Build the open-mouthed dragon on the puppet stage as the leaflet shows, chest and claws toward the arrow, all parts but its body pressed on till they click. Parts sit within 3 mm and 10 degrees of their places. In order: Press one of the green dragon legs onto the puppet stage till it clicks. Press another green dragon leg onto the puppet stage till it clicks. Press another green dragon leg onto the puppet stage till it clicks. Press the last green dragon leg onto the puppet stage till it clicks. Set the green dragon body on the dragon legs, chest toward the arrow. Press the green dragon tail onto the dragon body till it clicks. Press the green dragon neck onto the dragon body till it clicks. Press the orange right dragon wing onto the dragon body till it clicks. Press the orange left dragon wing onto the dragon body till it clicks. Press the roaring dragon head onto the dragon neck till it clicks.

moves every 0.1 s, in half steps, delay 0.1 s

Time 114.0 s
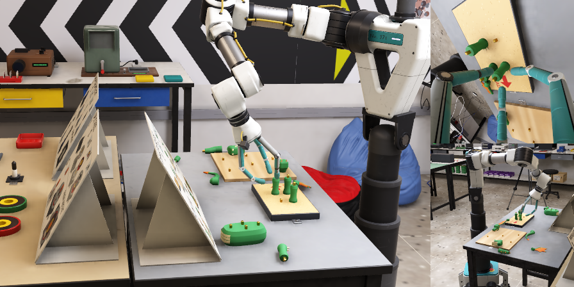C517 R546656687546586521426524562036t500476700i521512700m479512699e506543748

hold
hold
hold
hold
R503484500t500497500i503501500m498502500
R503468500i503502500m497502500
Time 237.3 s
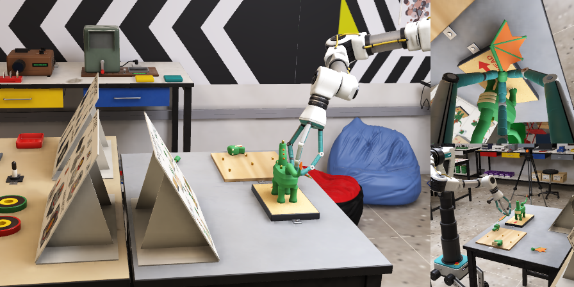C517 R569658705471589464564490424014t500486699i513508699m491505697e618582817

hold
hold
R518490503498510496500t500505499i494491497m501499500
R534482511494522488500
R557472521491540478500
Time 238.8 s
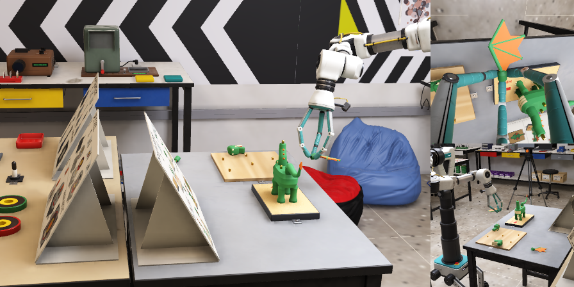C517 R580651718486594471457467416014t500485699i513507699m491505697e623583825

R419550521495578466500m500498499
R404564517496572469500e486522459
R399572514498564473500e482522451
R412562511499552479500
R434548508501538486500
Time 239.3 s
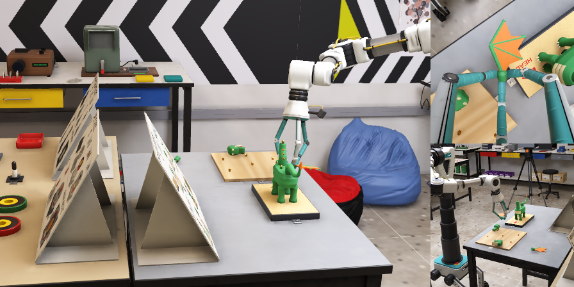C517 R564662722493596473419479445014t500485699i513507699m491504697e620586819

R460526503500522493500
hold
R494502501
hold
hold
hold
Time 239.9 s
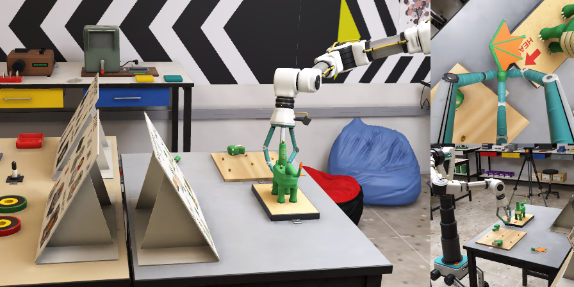C517 R557667723494596474412483456014t500485699i513507699m491504697e618588813

hold
R502508497501502498500
R501520496504502495500
R499528494505502494500
R499528494
R501524496502500497500
R501520498
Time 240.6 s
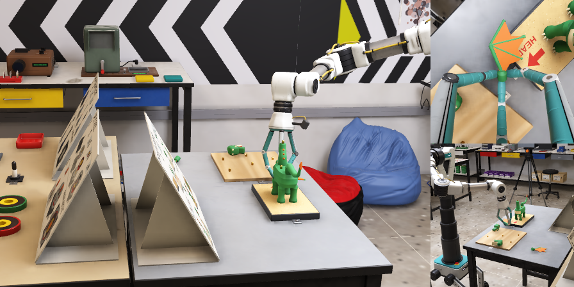C517 R557671722497597476411486457014t500485699i513507699m491504697e618590810

R501512498
Rm501500500
R502500497
hold
hold
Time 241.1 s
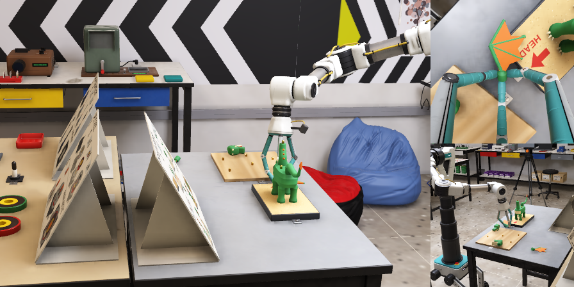C517 R557674722497597476411487457014t500485699i513507699m491504697e618591809

hold
Rt500505499i495494498
Rt500502500i498498500m501500500
Rt500499500i501500500m499500500
Rt500499500i501500500m499501500
Rt500498500i502501500m498501500
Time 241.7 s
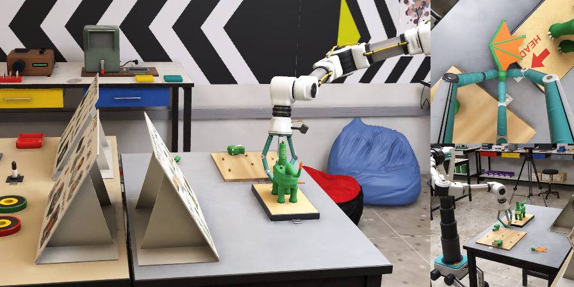C517 R557674722497597476411487457017t500483700i514508700m490505697e618591809

Rt500498500m498501500
hold
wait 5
R503496500
R502488501
R502478504m498501501
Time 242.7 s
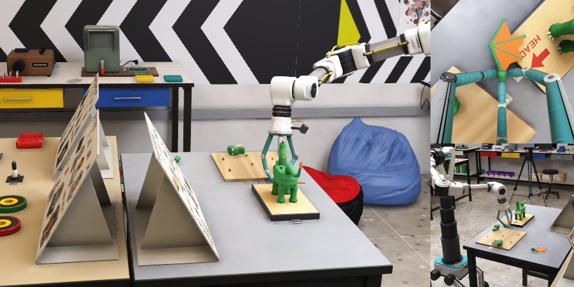C517 R557674722497597476411487457020t500481700i516509700m488506697e618591809

R502464507i501500500m497502501
R504454508m496503502
R506452509i501501500
R504458508t500499500m498502501
R504470505
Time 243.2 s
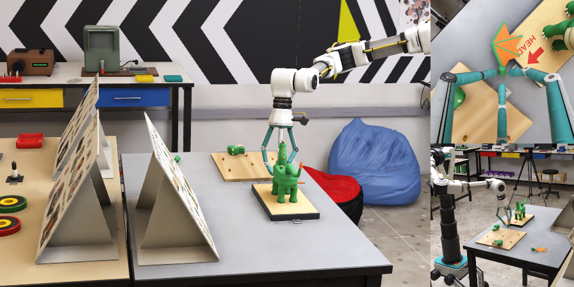C517 R557666724497597476411487457025t500481700i517510700m484509699e618588812

hold
hold
hold
hold
R506494495504488505500t500497500i503501500m497502500
R512490491506476512500
